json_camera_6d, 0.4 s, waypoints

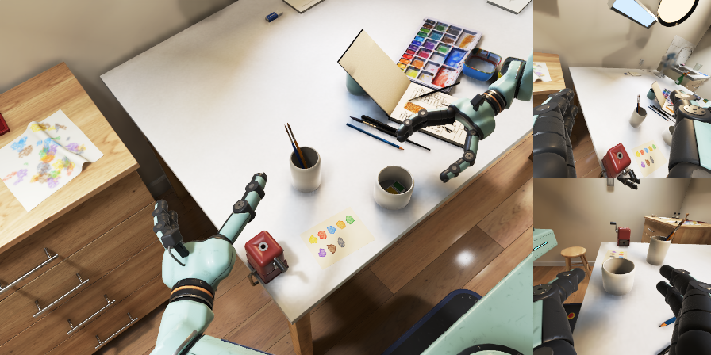R 374 -59 1040, -80 60 2, -51 -69 51, 124, tips 0 -74 177, 15 72 179, -15 72 179. L -95 38 743, 3 -67 74, 90 -31 -32, 152, tips 0 92 177, 15 -91 178, -15 -91 178. Camera 975, -10 -54 -83
{"right": {"position": [0.374, -0.059, 1.040], "rotation": [-0.324, -0.401, -0.857, -0.508, -0.691, 0.515], "gripper": 0.124, "thumb": [0.000, -0.074, 0.177], "index": [0.015, 0.072, 0.179], "middle": [-0.015, 0.072, 0.179]}, "left": {"position": [-0.095, 0.038, 0.743], "rotation": [-0.441, -0.673, -0.593, 0.897, -0.307, -0.318], "gripper": 0.152, "thumb": [0.000, 0.092, 0.177], "index": [0.015, -0.091, 0.178], "middle": [-0.015, -0.091, 0.178]}}

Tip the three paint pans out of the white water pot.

{"right": {"position": [0.367, -0.038, 1.056], "rotation": [-0.317, -0.398, -0.861, -0.521, -0.686, 0.508], "gripper": 0.124, "thumb": [0.000, -0.074, 0.177], "index": [0.015, 0.073, 0.179], "middle": [-0.015, 0.073, 0.179]}, "left": {"position": [-0.095, 0.038, 0.743], "rotation": [-0.441, -0.673, -0.594, 0.897, -0.306, -0.319], "gripper": 0.152, "thumb": [0.000, 0.092, 0.177], "index": [0.015, -0.091, 0.178], "middle": [-0.015, -0.091, 0.178]}}
